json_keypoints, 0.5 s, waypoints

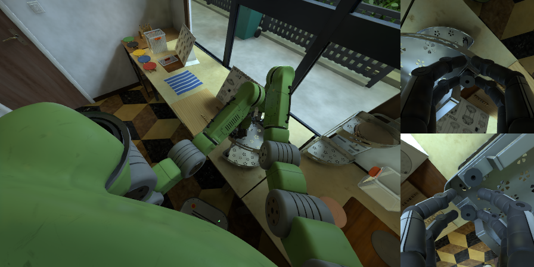R 641 -39 323, 0 0 -100, -91 -42 0, 29, tips 18 -22 146, 18 22 146, -18 23 146, -18 -23 146. L 496 35 320, 0 -1 -100, -20 98 -1, 4, tips 18 11 144, 18 -9 143, -18 -18 146, -18 19 146. Base. Camera 97 31 896, 47 24 -85, 45 -89 0
{"right": {"points": [641.0, -39.2, 442.9, 662.9, -29.2, 322.9, 618.8, -49.6, 322.9], "thumb": [18.4, -22.2, 146.5], "index": [18.4, 22.5, 146.4], "middle": [-18.4, 22.7, 146.5], "ring": [-18.4, -22.8, 146.4]}, "left": {"points": [496.5, 36.1, 439.9, 493.9, 47.1, 319.8, 498.8, 23.2, 320.0], "thumb": [18.4, 11.4, 144.3], "index": [18.4, -9.0, 143.2], "middle": [-18.4, -17.8, 145.9], "ring": [-18.4, 18.6, 146.1]}, "base": [0.0, 0.0, 0.000]}

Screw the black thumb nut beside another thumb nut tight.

{"right": {"points": [650.0, -24.0, 440.7, 651.9, 0.0, 320.7, 648.4, -48.2, 320.7], "thumb": [18.4, -19.7, 146.4], "index": [18.4, 20.2, 146.4], "middle": [-18.4, 20.1, 146.5], "ring": [-18.4, -20.4, 146.4]}, "left": {"points": [502.4, 51.2, 440.0, 509.8, 57.2, 320.0, 494.4, 44.5, 320.1], "thumb": [18.4, 4.2, 141.3], "index": [18.4, 0.2, 138.5], "middle": [-18.4, 0.2, 138.4], "ring": [-18.4, -0.3, 138.2]}, "base": [0.0, -0.3, 0.000]}
